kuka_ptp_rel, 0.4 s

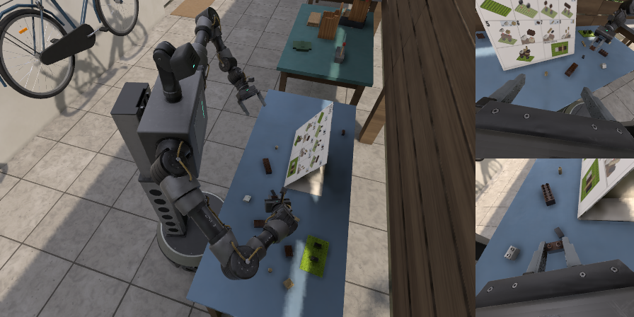R joints 54 44 -76 99 -47 13 -140, 461 -123 62, -6 78 -62, 100 8 0, 31. L joints -8 105 -45 135 15 5 -119, 369 348 200, 55 -65 -53, -77 -64 0, 110. Torso joints 735. Base. Camera 316 -767 1170, -3 62 -79, 100 4 0

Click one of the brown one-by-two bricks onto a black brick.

R: PTP_REL {A1 1.31, A2 5.22, A3 1.56, A4 -8.62, A5 -0.11, A6 7.41, A7 -2.36}
R: GRIP(21.4)
L: PTP_REL {A1 0.00, A2 0.00, A3 -0.03, A4 -0.05, A5 0.03, A6 0.07, A7 0.00}
